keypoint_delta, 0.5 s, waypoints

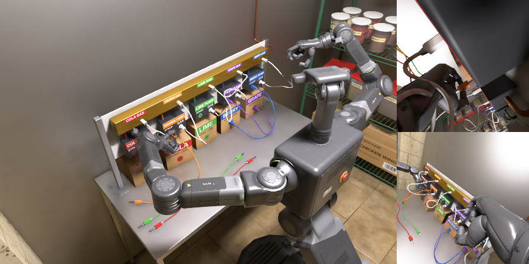R 388 645 1209, -46 88 -11, -86 -41 30, 19, tips 16 23 106, 17 70 108, 6 44 74, -10 40 66, -22 39 59. L -154 888 1042, 63 3 78, 9 -100 -3, 4, tips 16 -34 106, 18 -59 108, 6 -45 63, -10 -43 56, -22 -42 51. Base. Camera 1103, -4 64 77, 100 6 0

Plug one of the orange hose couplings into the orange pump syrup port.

R500500500505502498497498500t500499500i500501500m500500500r500500499l500500499 L486496515500503500501494500t505474483i506526481m500500500r500500500l500500500 B500500500
